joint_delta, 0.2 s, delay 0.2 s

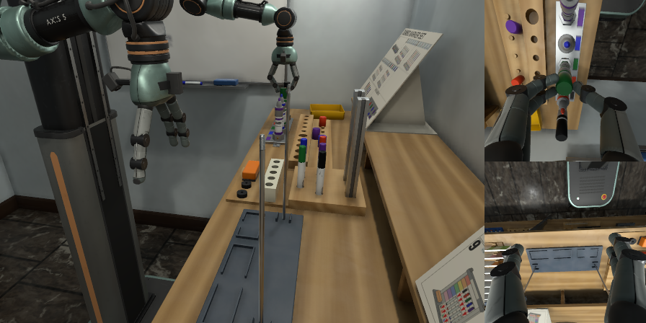R joints -32 2 134 1 -103 -89, 243 -241 998, 0 0 -100, 0 100 0, 126, tips 0 -75 146, 12 74 147, -12 74 147. L joints -12 50 93 50 -80 2, 364 492 962, 0 -1 -100, -100 0 0, 21, tips 0 20 145, 12 -17 146, -12 -19 146. Torso joints 930. Base. Camera 487 -689 1201, -21 89 -41, 97 22 -2

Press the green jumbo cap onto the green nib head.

R501501499501500501500 L562450526452417516521t500511500i500487500m500490500 B500500500
